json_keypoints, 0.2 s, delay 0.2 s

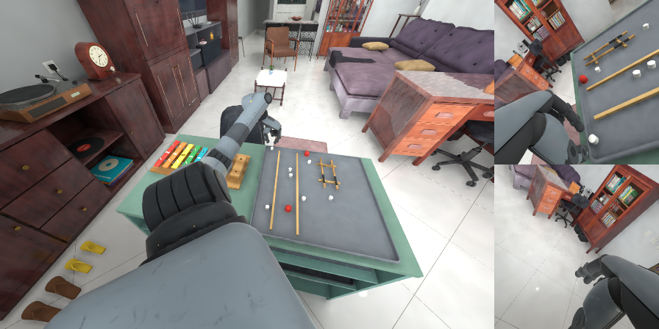R 336 -502 365, 0 0 -100, 100 0 0, 96, tips 17 -13 122, 29 106 123, 6 107 125, -18 107 121. L 516 608 55, -1 -1 -100, -90 43 0, 8, tips 17 -29 123, 25 -64 125, 6 -43 74, -13 -40 67. Base. Head 62 46. Camera 88 71 576, 33 61 -72, 88 -47 0
{"right": {"points": [335.7, -502.2, 484.5, 277.7, -502.2, 364.5, 393.7, -502.2, 364.5], "thumb": [16.8, -12.7, 121.9], "index": [29.1, 106.0, 123.5], "middle": [5.6, 107.0, 124.6], "ring": [-18.0, 106.8, 121.1]}, "left": {"points": [516.4, 609.0, 175.4, 502.7, 614.0, 55.5, 528.4, 601.7, 55.4], "thumb": [16.6, -28.9, 123.3], "index": [25.1, -64.2, 124.7], "middle": [5.6, -43.4, 74.4], "ring": [-13.1, -40.0, 66.7]}, "base": [0.0, 0.0, 0.000], "head": [1.082, 0.802]}

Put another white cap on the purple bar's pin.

{"right": {"points": [335.3, -502.4, 484.5, 277.3, -502.4, 364.5, 393.3, -502.4, 364.5]}, "left": {"points": [516.4, 607.2, 170.7, 503.3, 612.5, 50.7, 529.1, 600.2, 50.7], "index": [24.8, -64.3, 124.7], "middle": [5.6, -43.4, 74.5], "ring": [-13.2, -40.1, 66.2]}}
